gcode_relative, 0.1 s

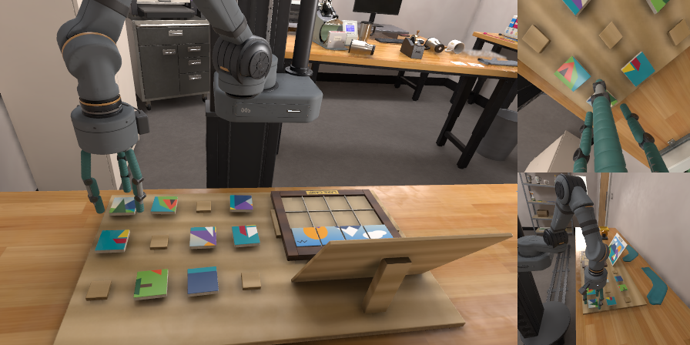R 393 -302 47, 0 1 -100, 100 -2 0, 72. Base. Camera 931 -130 483, -81 16 -56, 14 99 8

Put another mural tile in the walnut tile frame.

G91 G1 X0.1 Y-0.3 Z-2.1
